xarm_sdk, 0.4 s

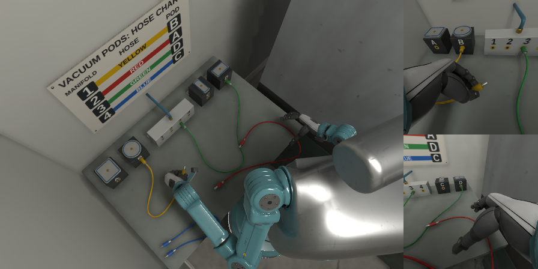R 323 14 131, -6 63 -77, 100 8 -1, 96, tips 15 -12 123, 21 106 124, 4 106 125. L 190 481 73, 37 -37 -85, -32 -91 25, 9, tips 14 -32 124, 24 -56 126, 6 -56 125. Base. Camera -52 426 1181, 35 -4 -94, -10 -100 1
right.set_servo_cartesian([323.5, 14.1, 131.1, -179.1, -39.4, 94.0])
right.set_gripper_position(850)
right.move_thumb(15.0, -11.9, 123.1)
right.move_index(21.2, 105.6, 124.2)
right.move_middle(4.0, 106.2, 125.3)
left.set_servo_cartesian([190.0, 481.1, 72.9, 163.5, -26.9, -11.8])
left.set_gripper_position(82)
left.move_thumb(14.1, -31.9, 124.3)
left.move_index(24.4, -56.4, 126.1)
left.move_middle(5.9, -55.9, 125.0)
base.move(0.0, 0.0, 0.0)

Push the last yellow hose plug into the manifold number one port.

right.set_servo_cartesian([323.3, 14.2, 130.9, -179.1, -39.4, 94.0])
left.set_servo_cartesian([235.2, 489.2, 71.3, 157.9, -27.3, 16.5])
left.set_gripper_position(0)
left.move_thumb(16.1, -46.5, 119.9)
left.move_index(22.7, -48.7, 123.6)
left.move_middle(5.4, -50.5, 122.5)
base.move(0.2, 0.1, 0.0)
